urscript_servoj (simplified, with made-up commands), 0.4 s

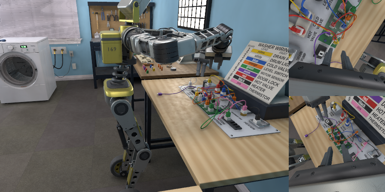R joints 101 86 -91 108 118 -73 -44, 414 -321 269, 26 52 -81, 90 -44 0, 28. L joints 87 -1 -90 58 105 -82 -15, 465 -96 161, -21 -25 -94, -93 -25 28, 28. Torso joints 451. Base. Camera -142 -1190 515, 21 90 -39, 97 -22 0
right: servoj([1.7549, 1.5018, -1.5843, 1.8801, 2.0573, -1.2662, -0.7701])
right: rq_move(190)
left: servoj([1.5105, -0.0227, -1.5669, 1.0198, 1.8371, -1.4316, -0.2618])
left: rq_move(190)
set_torso([0.451])
set_base([0.000, 0.000, 0.0000])

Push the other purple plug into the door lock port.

right: servoj([1.7586, 1.5006, -1.5812, 1.8786, 2.0585, -1.2721, -0.7671])
left: servoj([1.5127, 0.0681, -1.5868, 1.2082, 2.0315, -1.6255, 0.3107])
set_torso([0.449])
set_base([0.000, 0.000, -0.0002])
